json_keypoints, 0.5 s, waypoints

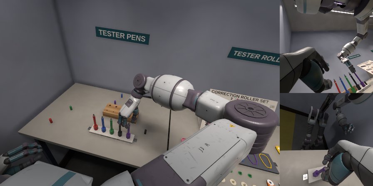R 575 -178 993, 9 -6 -99, -79 61 -11, 22, tips 21 37 153, 34 79 155, 9 79 155. L 293 177 966, 78 -57 -26, -22 15 -96, 30, tips 22 -33 154, 30 -83 155, 6 -84 154. Base. Camera 74 -304 1598, 79 13 -60, 23 -97 8
{"right": {"points": [563.8, -170.6, 1111.8, 591.1, -190.4, 994.8, 558.2, -164.9, 990.3], "thumb": [20.9, 36.9, 152.9], "index": [33.8, 79.1, 154.7], "middle": [9.0, 79.2, 154.8]}, "left": {"points": [199.4, 245.2, 997.2, 287.4, 180.5, 941.7, 298.1, 173.0, 989.6], "thumb": [21.6, -33.2, 153.7], "index": [29.6, -82.9, 154.5], "middle": [6.0, -83.5, 154.4]}, "base": [0.0, 0.0, 0.000]}

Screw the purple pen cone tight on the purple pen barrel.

{"right": {"points": [564.3, -178.4, 1105.6, 593.7, -164.2, 988.3, 557.4, -182.7, 984.1], "thumb": [21.0, 36.6, 152.8], "index": [33.8, 78.1, 154.6], "middle": [9.0, 77.6, 154.8]}, "left": {"points": [199.3, 245.6, 997.6, 287.3, 180.8, 942.1, 297.9, 173.2, 990.2], "thumb": [21.8, -33.2, 153.7], "index": [29.6, -83.2, 154.2], "middle": [5.6, -83.5, 154.4]}, "base": [0.0, -0.1, 0.000]}
